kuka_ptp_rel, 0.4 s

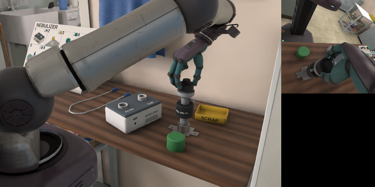R joints 40 66 60 55 -26 108 -133, 555 -113 175, 0 0 -100, -77 64 0, 40, tips 15 19 124, 24 74 126, 6 75 126, -10 43 56, -22 42 51. Torso joints 677. Base. Camera -189 -396 489, 78 47 -41, 51 -86 -1

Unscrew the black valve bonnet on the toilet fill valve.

PTP_REL {A1 7.20, A2 -3.01, A3 -0.35, A4 7.42, A5 8.86, A6 -13.94, A7 18.30}
GRIP(59.0)
SET_thumb({thumb_x 0.0, thumb_y -8.1, thumb_z 0.1})
SET_index({index_x -0.7, index_y 11.1, index_z 0.2})
SET_middle({middle_x -0.1, middle_y 9.8, middle_z -0.4})
SET_ring({ring_x 0.1, ring_y -2.2, ring_z 3.2})
SET_little({little_x -0.7, little_y -0.2, little_z 3.4})
